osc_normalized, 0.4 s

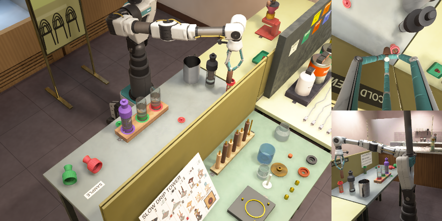R 721 44 247, 0 0 -100, 0 100 0, 10, tips 0 -11 199, 10 6 199, -11 6 199. Base. Camera 1488 -1327 1546, -46 50 -73, 74 67 -1

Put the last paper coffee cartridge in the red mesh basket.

[-0.036, 0.179, -0.074, 0.000, 0.000, 0.000, 1.00, 0.000, 0.000, -0.006, -0.007, 0.000, -0.001, 0.006, -0.001, -0.007, 0.000, 0.000, 0.000]
